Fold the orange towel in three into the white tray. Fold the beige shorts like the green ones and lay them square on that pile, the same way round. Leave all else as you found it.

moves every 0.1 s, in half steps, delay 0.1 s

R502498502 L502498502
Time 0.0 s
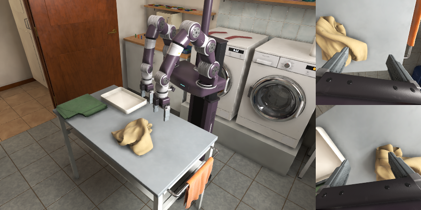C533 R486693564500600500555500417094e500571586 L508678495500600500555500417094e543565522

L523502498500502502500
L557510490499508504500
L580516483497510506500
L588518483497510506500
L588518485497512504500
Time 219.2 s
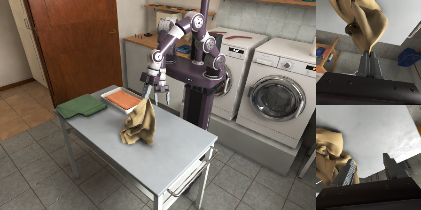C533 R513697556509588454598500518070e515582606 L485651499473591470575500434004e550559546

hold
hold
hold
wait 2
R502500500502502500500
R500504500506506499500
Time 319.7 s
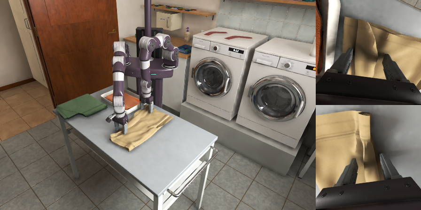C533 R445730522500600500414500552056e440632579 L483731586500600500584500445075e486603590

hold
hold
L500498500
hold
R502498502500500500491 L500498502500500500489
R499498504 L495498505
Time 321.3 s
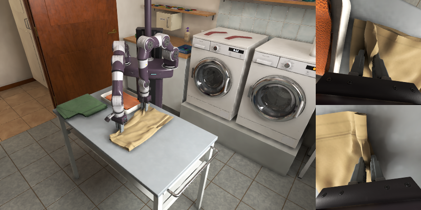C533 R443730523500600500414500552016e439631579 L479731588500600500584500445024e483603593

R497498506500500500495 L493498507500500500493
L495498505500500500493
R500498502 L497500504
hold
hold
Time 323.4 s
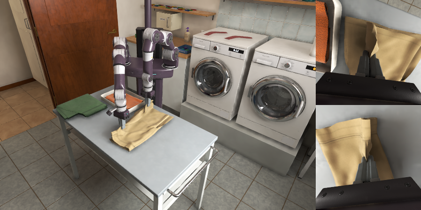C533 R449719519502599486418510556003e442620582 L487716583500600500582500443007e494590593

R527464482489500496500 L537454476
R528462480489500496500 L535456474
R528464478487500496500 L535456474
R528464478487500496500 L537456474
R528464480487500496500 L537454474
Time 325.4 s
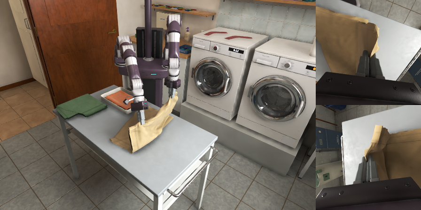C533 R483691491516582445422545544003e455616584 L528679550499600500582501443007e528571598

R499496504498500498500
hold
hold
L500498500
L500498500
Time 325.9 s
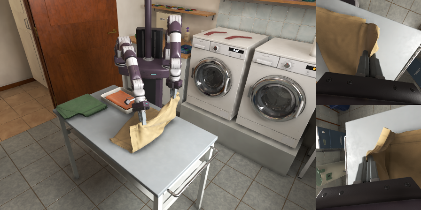C533 R484691490517581444423547543003e455617584 L529679549500600500582500443007e529571598

R496500501
hold
hold
hold
hold
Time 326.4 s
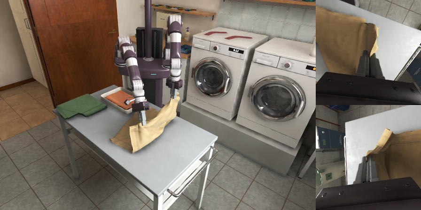C533 R484691490517581444423546543003e455617584 L530679549500600500582500443007e529572598

hold
hold
hold
hold
hold
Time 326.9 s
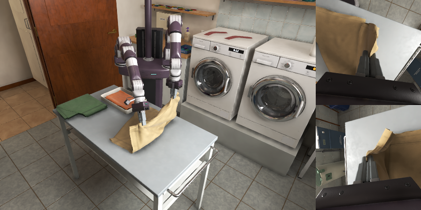C533 R484691490517581444423546543003e455617584 L530679549500600500582500443007e529572598

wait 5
R496494501 L496488499
R494490501 L494476497
R494488501 L494470497
R494490501 L496472497
R496492501
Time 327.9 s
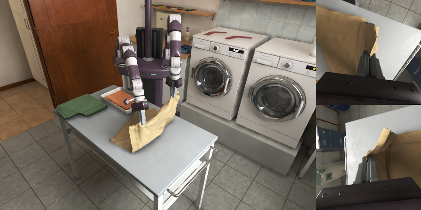C533 R483690490517581444423546543003e455616584 L529675548500600500582500443007e528570599

L498494502
L498498502
hold
hold
hold
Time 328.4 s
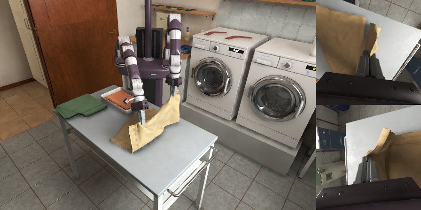C533 R483690490517581444423546543003e455616584 L529674547500600500582500443007e528570600

hold
R497496504 L497496504
hold
hold
L498498502
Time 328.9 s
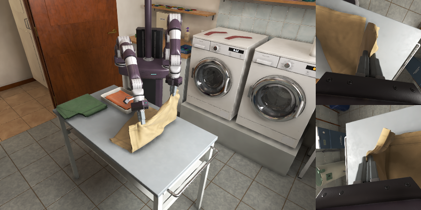C533 R483689490517581444423546543003e455616584 L529673547500600500582500443007e528570600

R500496502
hold
hold
hold
hold
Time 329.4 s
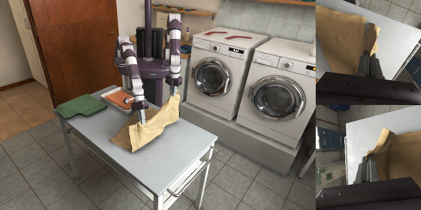C533 R483689490517581444423546543003e455616584 L528673547500600500582500443007e528570600

hold
hold
hold
hold
hold
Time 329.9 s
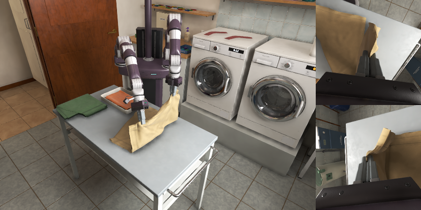C533 R483689490517581444423546543003e455616584 L528673547500600500582500443007e528570600

hold
hold
hold
hold
hold
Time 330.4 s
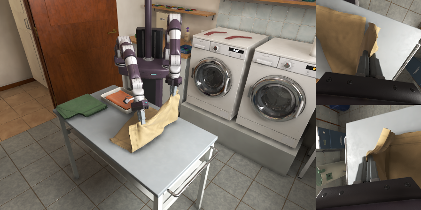C533 R483689490517581444423546543003e455616584 L528673547500600500582500443007e528570600

hold
hold
hold
hold
R486498512502498502500 L480500519
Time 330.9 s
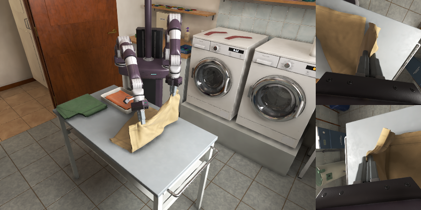C533 R483689490517581444423546543003e455616584 L528673547500600500582500443007e528570600

R474500520503498505500 L464502532500498500500
R469500525503496505500 L457506539500496500500
R470500523504496503500 L459508536500496500500
R470504523506498503500 L464514530500496500500
R472508523506500503500 L469520527
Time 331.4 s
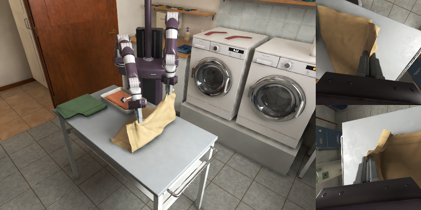C533 R478690494517583446421543542003e452612586 L521675554500600500583500444007e525568603

R472516523506500503500 L474530524
R472522523506500503500 L476536522
R471528525 L476544522
R471528525504500501500 L476546520
R472528523506500501500 L476542522
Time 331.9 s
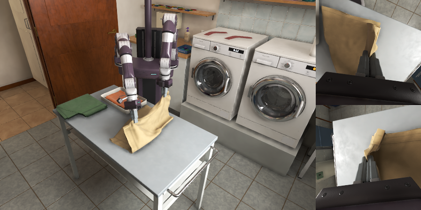C533 R471695500515585450419540544003e449610587 L514684560500600500584500445007e521570601

R472530523506500503500 L474538522
R474528524506500503500 L472536523
R472528523 L472534523
R472530523504500501500 L473536526
R472530523506500501500 L471536525
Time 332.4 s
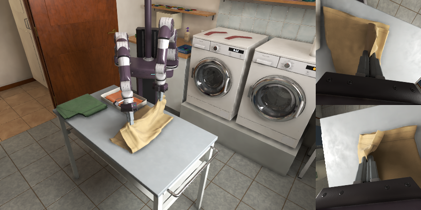C533 R464703506514588454419536546003e446611587 L507695565500600500584500445007e515575597

R474530524506500501500 L471534525
R474530522506500503500 L471534525
R476530522 L473536526
R476528520504500501500 L474536524
R478526519504500501500 L473536526
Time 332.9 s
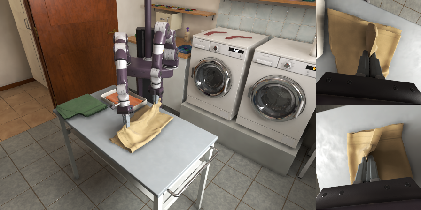C533 R457712511513590458418533547003e443614587 L500705571500600500584500445007e508581593

R478526521504500501500 L471536525
R478524519504500501500 L472536523
R478526519504500501500 L474536524
R479526517504500501500 L474536524
R480526519506500501500 L474536524
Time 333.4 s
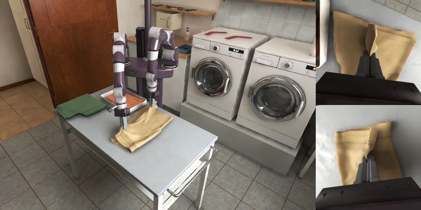C533 R451719516513592462418531548003e440617587 L493715577500600500584500445007e500589591

R480526519506500501500 L474536522
R481526517504500503500 L476536522
R481528515504500503500 L478540523
R485528514506500503500 L480538519
R492518511 L488524512
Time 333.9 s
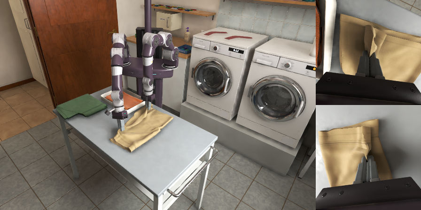C533 R446726520512593466418528550003e437622587 L486725583500600500584500445007e491599590

hold
hold
hold
R500498502
L500500500
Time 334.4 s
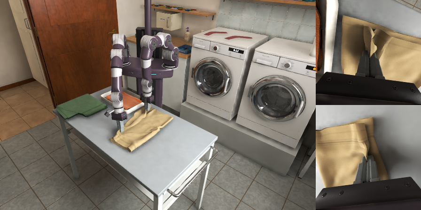C533 R445729521511594468418527550003e437623586 L485729585500600500584500445007e489602590

hold
R500498502 L497500506
R495498503 L494500513
R493500503 L491500519
R493500503 L489502518
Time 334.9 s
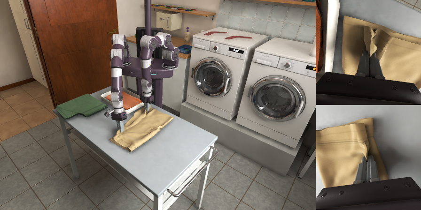C533 R445729521511594468418527550003e437623586 L484729585500600500584500445007e488602591

R495500503500500500517 L490502512500500500524
hold
hold
hold
R500500502500500500506 L500498502500500500525
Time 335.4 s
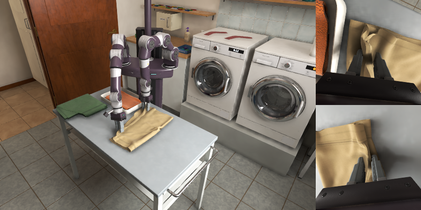C533 R444729521511594468418527550020e436623586 L482730588500600500584500445031e486602592

R497500504 L497498506
R495500505 L495500507500500500504
R493500507 L495500507
R490502508 L492502509
R488504510 L488502510
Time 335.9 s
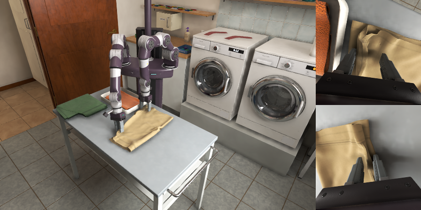C533 R443730522511594468418527550026e435624587 L481730589500600500584500445060e485603593

R486502510 L486502512500500500486
R486500510 L486500512
R486498510 L486498512500500500477
R488498512e492504513 L486498510e491500505
R488498510e492504513 L486498510500500500486e489500506
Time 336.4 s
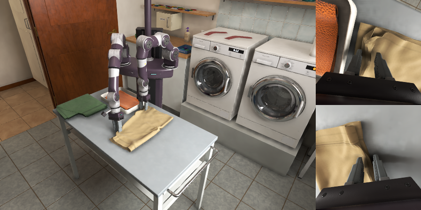C533 R439731524511594468418527550026e433624588 L477730591500600500584500445033e481603596

R488498510e492504509 L488500510e488502508
R490498508e493504507 L490500508e493500507
Re497502504
hold
hold
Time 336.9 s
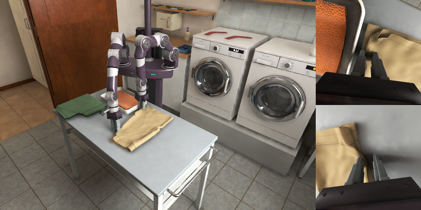C533 R436731526511594468418527550026e432624591 L474730593500600500584500445019e479603598

hold
hold
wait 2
R502500500 L504498503
hold
hold
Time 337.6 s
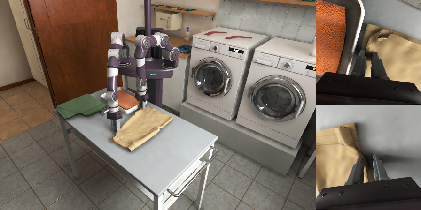C533 R437731526511594468418527550026e432625590 L475730593500600500584500445019e479603598

R502496502 L502500500
hold
R502496500500500500494 L502496500500502500497
R501482496500504500500 L502486500500508500500
R501466492500506500490 L504476501500514502497
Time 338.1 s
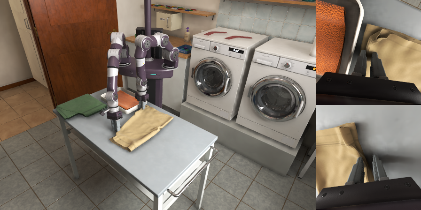C533 R437730525511594468418527551020e432624590 L475729593500600501582500443016e479602598

R502464488500508500500 L506474499500518502500
R502472486500508500497 L509480497500520500500
R505482481500506500500 L509488497500522500500
R508488477502506500500 L509494495500524500496e505494495
R511490471502506500500 L509496495500526500500e505498493
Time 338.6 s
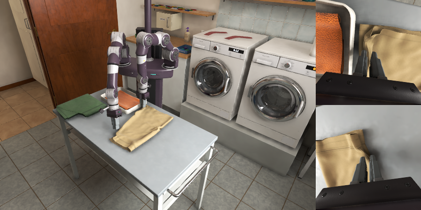C533 R437724521509594467421527555012e433620589 L476725592500600500572500431007e482598598

R514492468500506500496 L511498494500526500500e506498491
R516492466500506500500 L511498494500526500500e508500491
R516492468500506500500 L511498494500526500500e505500493
R514494468500506502500 L511498494498526500500e505500493
R513496470500504502500 L511498496498526500503
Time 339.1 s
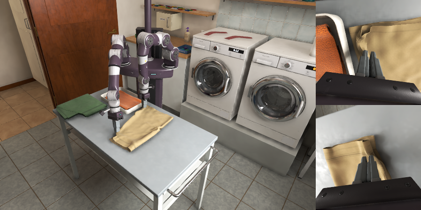C533 R440722513507595468424526560005e435623585 L479725590500600500553501415007e483598595

R513498474500502500500 L509498495500526500503
R512500478500502500504 L507500497500526500503
R512504478500500500504 L509502497500526500503
R512506478498500500500 L509504497500524500503
R510508479 L509506497500524500503e501506494
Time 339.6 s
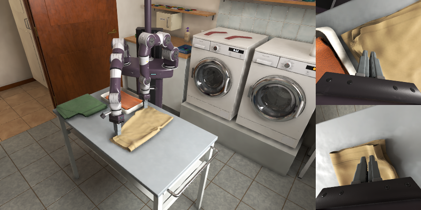C533 R443723505506595469425525562008e437628581 L481725589500600500532500405010e485598594

R509510483 L508508499498524500497e499508492
R504512489 L506510501498524500500e497510491
R499516494500500500503 L505512505500520500500
R494518499500500500503 L504516515500512500500
R489518504498500500495 L502518521
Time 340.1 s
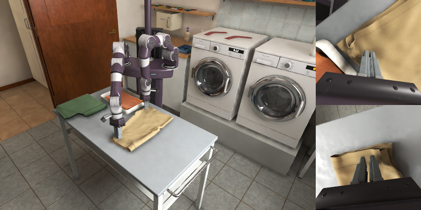C533 R444727501506595469425525562011e438635579 L482728589500600500513500401003e485601592

R480512513 L503512529
R472506522500500500500 L502504537
R470498523 L501500539
R467498525 L501500539
R470498523 L504498537
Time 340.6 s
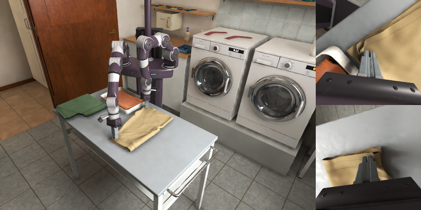C533 R438729505506595468425526561003e434635580 L483731597500600500512500401003e482604595

R470500521 L504498537
R472500522 L506498538
R472498522 L506498536
R483498513500500500497 L504498521
R495498505 L503500509
